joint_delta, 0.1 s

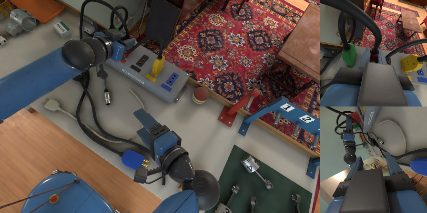R joints 11 7 89 67 -87 15, 530 -94 1010, 27 88 -39, -23 -33 -92, 68. L joints -11 20 72 -24 -33 27, 743 134 1000, 89 5 -46, 5 -100 0, 22. Torso joints 790. Camera 392 -179 1485, 40 14 -90, 58 -80 13

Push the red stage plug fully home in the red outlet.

R500500499500500500500 L503515448494519511486 T499
